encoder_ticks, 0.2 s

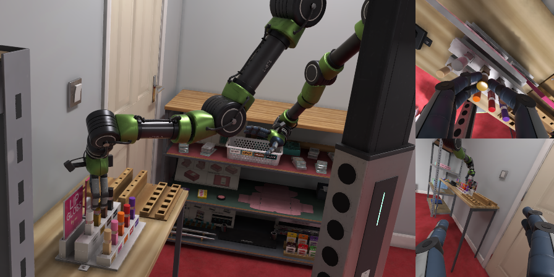R joints 11 40 1 40 -107 -84, 469 -90 113, -3 100 1, 90 2 43, 126, tips 0 -75 146, 12 74 147, -12 74 147. L joints 81 27 66 37 -96 89, 220 749 123, -6 0 -100, 97 -22 -6, 7, tips 0 12 144, 12 -13 146, -12 -12 146. Torso joints 800. Base. Camera -835 1248 705, 74 -60 -31, -61 -79 10
2178,2503,2064,2505,831,1088,126,0,-75,146,12,74,147,-12,74,147,2973,2357,2801,2463,960,3063,7,0,12,144,12,-13,146,-12,-12,146,800,0,0,2048

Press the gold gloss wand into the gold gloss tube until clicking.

2178,2503,2063,2505,831,1088,126,0,-75,146,12,74,147,-12,74,147,2974,2357,2792,2463,969,3057,0,0,-8,134,12,4,138,-12,5,138,800,0,0,2048
